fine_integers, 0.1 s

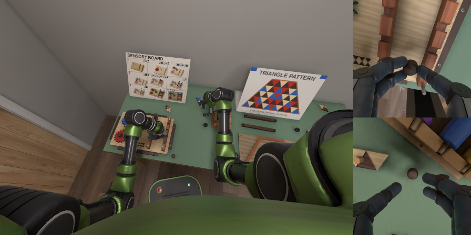R 544 -282 67, -1 0 -100, -92 -39 1, 31, tips 0 -24 145, 12 23 147, -12 23 146. L 400 46 88, -1 -1 -100, -18 -98 1, 13, tips 0 15 144, 12 -16 146, -12 -14 146. Base. Camera 98 -11 838, 48 -8 -88, -16 -99 0
54375,-28205,6724,26162,-17297,-140,3075,0,-2443,14548,1152,2347,14677,-1152,2335,14645,39981,4584,8797,31176,-2779,-119,1284,0,1502,14436,1151,-1553,14583,-1152,-1430,14592,0,0,0

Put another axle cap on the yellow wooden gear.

54431,-28195,6490,26180,-17331,-53,3040,0,-2434,14535,1151,2355,14671,-1151,2343,14640,44203,11687,8746,31445,1047,46,0,0,450,14062,1151,-646,14276,-1151,-636,14299,4,5,3
